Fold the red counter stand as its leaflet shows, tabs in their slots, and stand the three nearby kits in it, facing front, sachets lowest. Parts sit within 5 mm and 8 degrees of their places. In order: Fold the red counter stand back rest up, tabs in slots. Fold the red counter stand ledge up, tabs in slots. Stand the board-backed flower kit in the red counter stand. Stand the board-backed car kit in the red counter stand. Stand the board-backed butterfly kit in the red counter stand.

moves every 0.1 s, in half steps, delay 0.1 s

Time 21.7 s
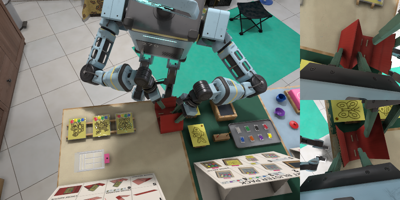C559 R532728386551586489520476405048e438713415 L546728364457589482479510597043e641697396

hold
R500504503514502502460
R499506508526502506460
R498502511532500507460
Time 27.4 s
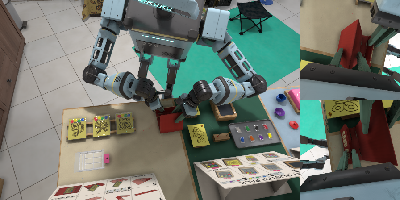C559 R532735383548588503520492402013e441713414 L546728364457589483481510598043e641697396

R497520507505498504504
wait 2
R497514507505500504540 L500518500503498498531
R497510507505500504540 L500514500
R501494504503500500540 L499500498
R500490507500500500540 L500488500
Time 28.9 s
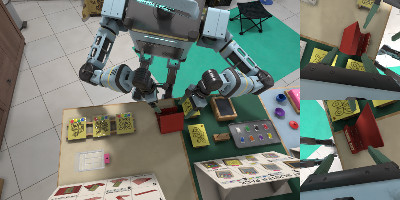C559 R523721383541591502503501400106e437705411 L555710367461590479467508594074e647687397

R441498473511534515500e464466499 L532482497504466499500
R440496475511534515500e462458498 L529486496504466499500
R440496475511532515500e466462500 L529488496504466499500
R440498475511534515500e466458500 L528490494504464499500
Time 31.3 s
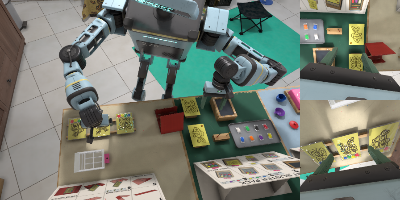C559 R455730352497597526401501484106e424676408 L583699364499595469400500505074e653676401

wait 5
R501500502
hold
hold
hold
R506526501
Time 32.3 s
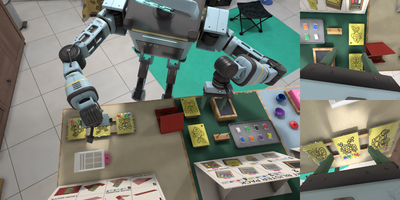C559 R455730352496597526401501484106e424676408 L583699364499595469400500505074e653676401

R510552503501498502500
R508552504
R504536502
R501518502
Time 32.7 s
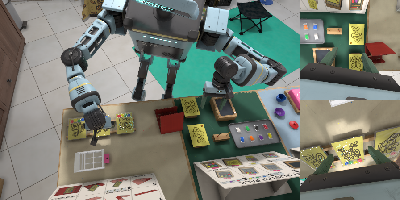C559 R456738353495596526401500483106e425679408 L583699364499595469400500505074e653676401

hold
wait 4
R498500501
hold
hold
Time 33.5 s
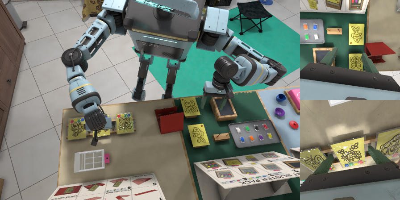C559 R456740353496596526401500483106e425681408 L583699364499595469400500505074e653676401

hold
R500500500500500500474
hold
hold
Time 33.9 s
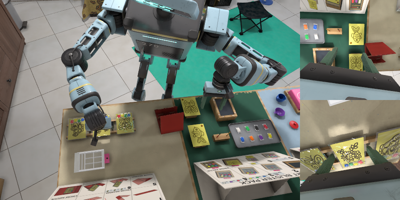C559 R456740353496596526401500483094e425681408 L583699364499595469400500505074e653676401

hold
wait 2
R500496500
R500494500
R512478503494500499500
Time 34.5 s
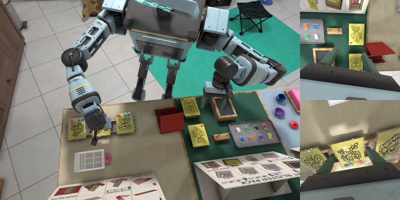C559 R456739353496596526401500483093e425680408 L583699364499595469400500505074e653676401

R534456510483500497500
R555450515474500494500
R572464522468498493500
R579476524465498493500
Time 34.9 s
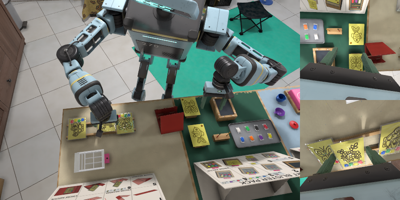C559 R465731356498599511401500483093e420678411 L583699364498595469400500505074e653676401

R581478523465500493500
R582478522464500491500
R584476523463498493500
R582476525464498494500
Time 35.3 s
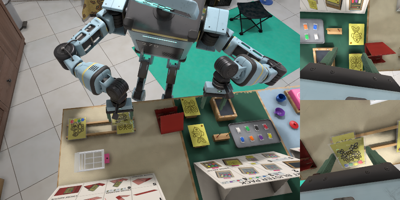C559 R483726361503599484402500482093e416678413 L583699364499595469400500505074e653676401

R581476523464498494500
R582476522463498493500
R584476523463498493500e534498478
R584478523464498494500
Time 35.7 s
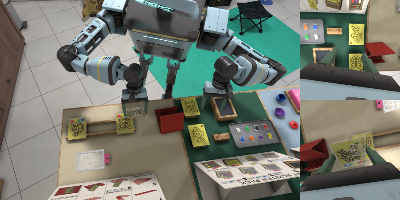C559 R502720367509588454402501481093e422678410 L583699364499595469400500505074e653676401

R586478519464498494500
R586482519463498493500
R585486518463498493500
R587488518461498494500e582510470
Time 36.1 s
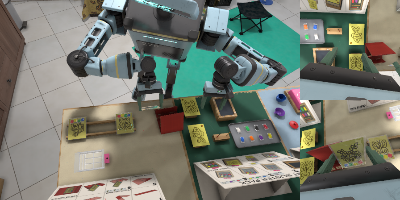C559 R521715372514572432402501480093e436681403 L583699364499595469400500505074e653676401

R588488515462500495500e594488469
R582488515466500495500e593464472
R565492512472498496500e578460481
R543494508480498497500e555472490
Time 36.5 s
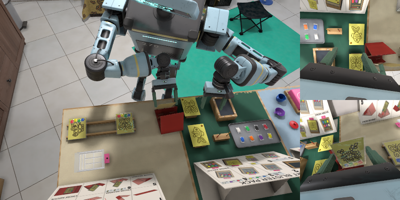C559 R537713375517554417402500480093e451677398 L583699364499595469400500505074e653676401

Re525488497
R503500500
hold
hold
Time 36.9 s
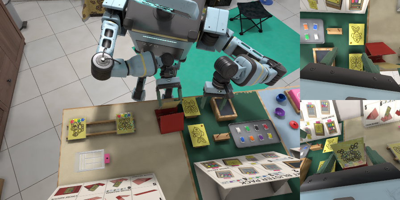C559 R540713376518549414402500480093e458674397 L583699364499595469400500505074e653676401

hold
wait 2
R503516488e504490499
R507532475e512482499
R507536473e513476498
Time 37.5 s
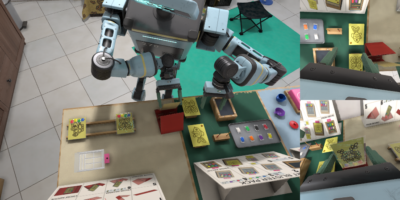C559 R541715374517549414402500480093e459673397 L583699364499595469400500505074e653676401

R504532478e513476498
R501526484e509488499
R502520489
R501514494
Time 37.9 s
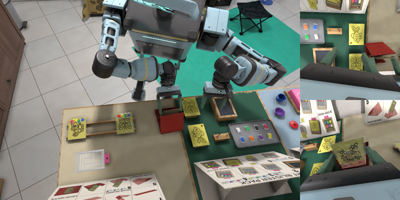C559 R542722370518549415402500480093e462669397 L583699364499595469400500505074e653676401

R500512497
hold
hold
hold
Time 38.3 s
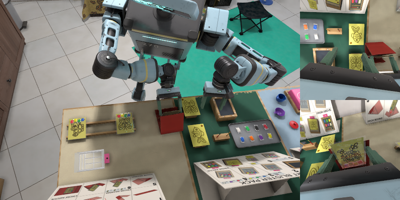C559 R542724369518549415402500480093e462671397 L583699364499595469400500505074e653676401

R500502500
R500506500
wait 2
R500504500
R500506500
hold
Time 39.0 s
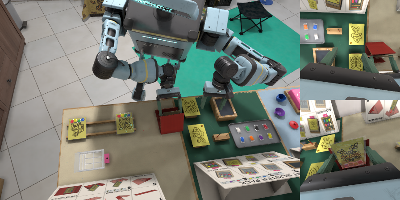C559 R542725369518549415402500480093e462671397 L583699364499595469400500505074e653676401

hold
R500500500500500500500
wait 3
R502500499500500500513
hold
R500500500
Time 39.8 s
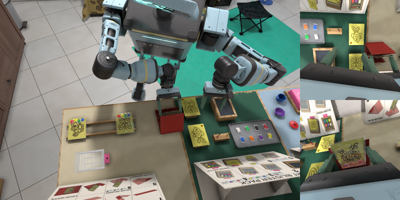C559 R542725369518549414402501480105e462671397 L583699364499595469400500505074e653676401

hold
hold
hold
R496492518510500503500
R489486535518500504500
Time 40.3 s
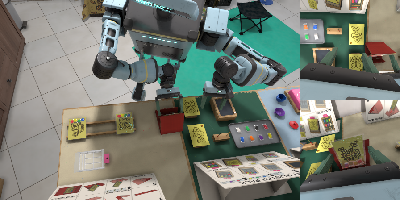C559 R542725370518550415402501480106e462671397 L583699364499595469400500505074e653676401

R463484534525500504500
R433486524531502505500e425474510
R409492504531502505500e402468519
R399500490531502505500e392472529
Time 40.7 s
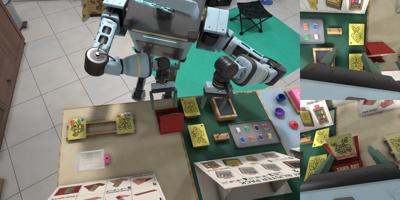C559 R532721376515566426402501480106e452667398 L583699364498595469400500505074e653676401

R394506483531502505500e389480538
R394504480531500505500e395480546
R393506479532500507500e405482549
R396508476531502505500e419486549
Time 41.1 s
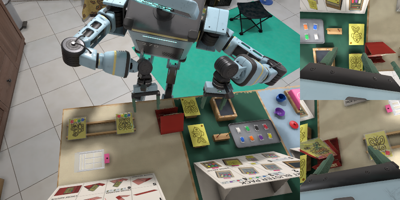C559 R506722371511583445402500480106e424661408 L583699364498595469400500505074e653676401

R397510473531502505500e432492546
R398510472531502505500e444490543
R397512471531502505500
R396512472532502507500
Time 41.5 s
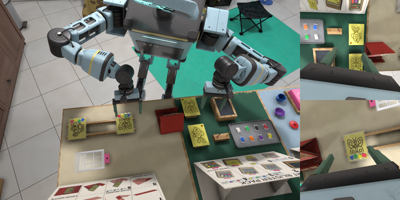C559 R484725365507594465402501482106e411660417 L583699364498595469400500505074e653676401

R396510472532502507500
R396508472531502505500
R398510472531500505500
R397510473529500506500
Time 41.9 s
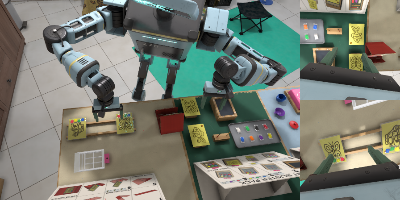C559 R464727359504599485401501483106e407661421 L583699364499595469400500505074e653676401

R400508474530500508500e512502489
R398506472530502508500e522502479
R398504472529502506500e530506471
R402506474529500506500
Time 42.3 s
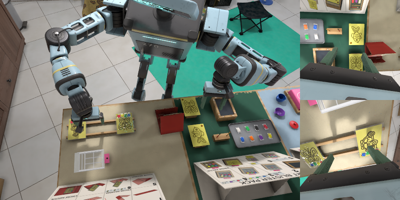C559 R440729352499599511401501484106e411663417 L583699364499595469400500505074e653676401

R416504477525500507500
R435504483519500506500
R463500490511500505500
hold
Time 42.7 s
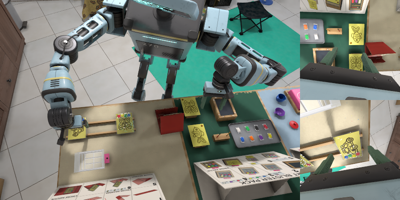C559 R426730348497597526401501484106e420665410 L583699364499595469400500505074e653676401

hold
hold
R499500498
hold
hold
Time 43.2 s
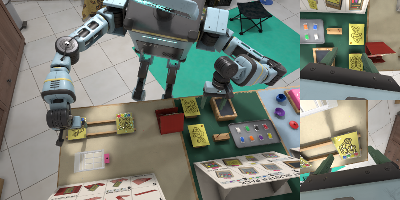C559 R426730347496597526401500483106e420666410 L583699364499595469400500505074e653676401

hold
R507528503
R511554505
R508554504
R504536502
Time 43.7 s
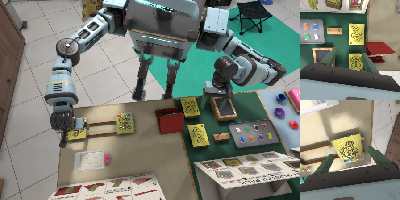C559 R427737348495597526401500483106e420668410 L583699364499595469400500505074e653676401

R501518502
hold
hold
R500500500500498500474
hold
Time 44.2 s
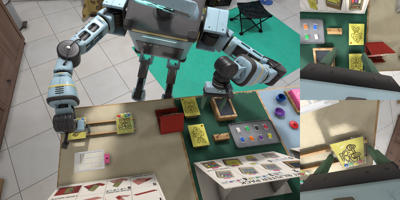C559 R427740348496597526401500483106e421671410 L583699364499595469400500505074e653676401

hold
hold
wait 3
R500496500
R503490500497500500500
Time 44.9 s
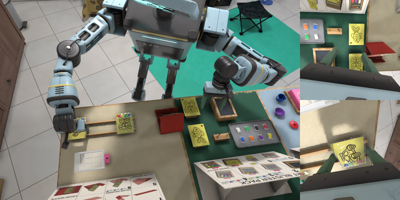C559 R427740349495597526402500483093e421671410 L583699364499595469400500505074e653676401

R526470506490500497500
R554454513482500496500
R579460517475500496500
R597476521469500495500
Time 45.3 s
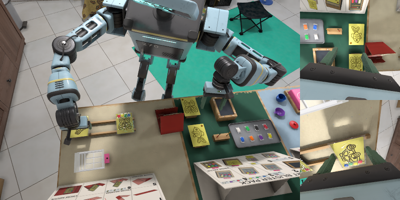C559 R433734350497598518402500483093e415666414 L583699364499595469400500505074e653676401

R604484524467500492500e468476531
R605482523467498492500e478478524
R606482524467498492500
R606482524465498493500
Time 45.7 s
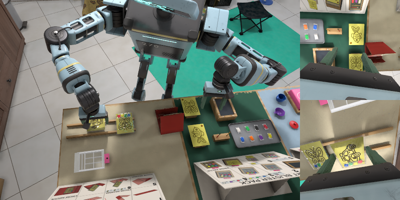C559 R457729356501600491402500482093e408661420 L583699364499595469400500505074e653676401

R605480523465498493500
R605480523465498493500
R605480523465500493500
R605478523465500493500e533494471
